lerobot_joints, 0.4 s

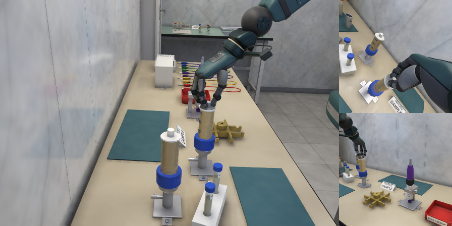R joints -19 14 113 15 0, 562 191 217, 0 0 -100, 94 33 0, 7, tips 16 34 124, 21 56 125, 4 57 125. Torso joints 588. Base. Camera 591 935 514, 9 -91 -41, -99 -12 4
{"j1.pos": -19.3, "j2.pos": 14.1, "j3.pos": 113.4, "j4.pos": 15.4, "j5.pos": -0.2, "grip.pos": 8, "thumb_x.pos": 15.9, "thumb_y.pos": 34.0, "thumb_z.pos": 124.0, "index_x.pos": 21.4, "index_y.pos": 55.8, "index_z.pos": 124.8, "middle_x.pos": 3.8, "middle_y.pos": 57.3, "middle_z.pos": 124.9, "t1.pos": 588.1, "forward.pos": 0.0, "left.pos": 0.0, "turn_left.pos": 0.0}

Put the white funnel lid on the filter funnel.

{"j1.pos": -19.3, "j2.pos": 14.2, "j3.pos": 113.4, "j4.pos": 15.4, "j5.pos": -0.1, "grip.pos": 26, "thumb_x.pos": 15.6, "thumb_y.pos": 24.6, "thumb_z.pos": 124.1, "index_x.pos": 21.3, "index_y.pos": 68.1, "index_z.pos": 124.8, "middle_x.pos": 3.8, "middle_y.pos": 68.9, "middle_z.pos": 125.0, "t1.pos": 588.1, "forward.pos": 0.0, "left.pos": 0.0, "turn_left.pos": 0.0}
